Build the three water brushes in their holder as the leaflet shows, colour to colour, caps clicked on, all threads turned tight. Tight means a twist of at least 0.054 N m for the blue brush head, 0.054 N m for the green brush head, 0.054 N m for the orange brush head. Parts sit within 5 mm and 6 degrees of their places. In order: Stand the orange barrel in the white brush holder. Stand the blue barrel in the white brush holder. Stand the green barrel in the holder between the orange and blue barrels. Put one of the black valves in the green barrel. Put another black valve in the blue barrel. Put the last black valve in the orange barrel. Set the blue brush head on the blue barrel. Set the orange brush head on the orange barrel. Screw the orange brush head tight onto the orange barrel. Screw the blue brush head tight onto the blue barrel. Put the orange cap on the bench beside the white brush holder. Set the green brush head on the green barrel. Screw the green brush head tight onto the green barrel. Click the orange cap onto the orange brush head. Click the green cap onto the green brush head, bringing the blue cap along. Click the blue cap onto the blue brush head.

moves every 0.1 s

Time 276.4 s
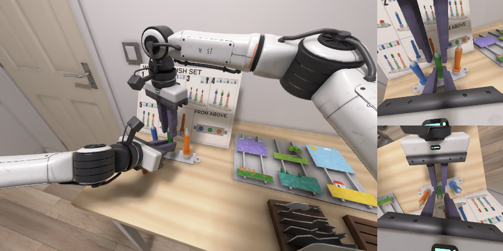C538 R487575338500600500419500559027e557513309 L488587339542554572586500449018e390536265 E488538

R500501500500442499500e501503500
R500501501500441499500
R500500500500441500500
R500500500500442500486
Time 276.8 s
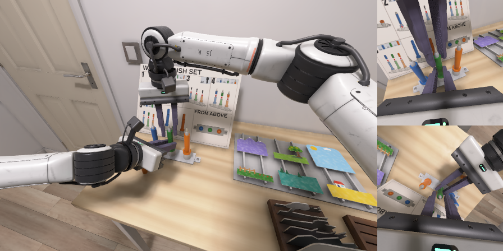C538 R488575338500600500403500475027e557515310 L488587339542554572586500449018e390536265 E488538

R500500500500443500500
R500500500500448500500
R500501500500467500500
R500501500500491499500
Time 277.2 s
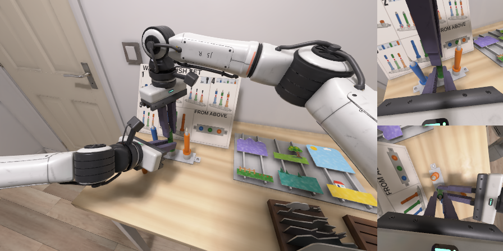C538 R487575338500600500435500424018e557517310 L488587339542554573586500449018e390536265 E488538

R500501500500521499500
R500501500500546500493
R500501501500558500504e500493498
R500501500500560500500
